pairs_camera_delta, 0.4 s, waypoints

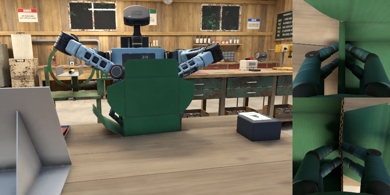R -109 109 985, 7 100 -3, -97 6 -24, 0, tips 18 -10 130, 19 5 123, -19 9 124, -19 -7 125. L 137 102 1005, 19 86 -48, -97 8 -24, 3, tips 19 11 129, 19 -8 130, -19 -8 130, -19 11 129. Base. Camera 334, -1 -98 -20

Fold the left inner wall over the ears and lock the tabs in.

R: position x=+0 y=+2 z=+0 rotation rx=+0.1 ry=-0.1 rz=+0.1 thumb thumb_x=+0 thumb_y=+4 thumb_z=-1 index index_x=+0 index_y=-3 index_z=-2 middle middle_x=+0 middle_y=-2 middle_z=-1 ring ring_x=+0 ring_y=+2 ring_z=-1 | L: position x=-1 y=+16 z=+1 rotation rx=-3.2 ry=+0.3 rz=-1.3 grip=-3 thumb thumb_x=+0 thumb_y=-14 thumb_z=-7 index index_x=+0 index_y=+25 index_z=-15 middle middle_x=+0 middle_y=+23 middle_z=-14 ring ring_x=+0 ring_y=-21 ring_z=-11 | base forward=+0 left=+0 turn_left=+0.0
